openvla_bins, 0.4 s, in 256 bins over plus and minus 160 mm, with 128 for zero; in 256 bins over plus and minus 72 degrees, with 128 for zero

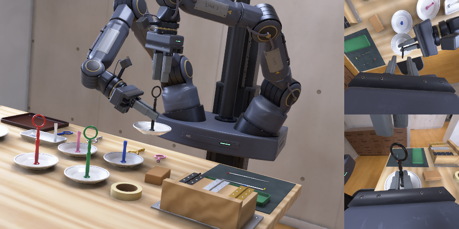R -51 1 1346, 82 54 -20, -33 15 -93, 9. L -33 -106 1324, -12 97 21, -63 -24 74, 28. Camera 1223, 12 -97 -21

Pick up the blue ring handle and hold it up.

95 125 120 126 139 131 0 165 133 125 132 96 121 65
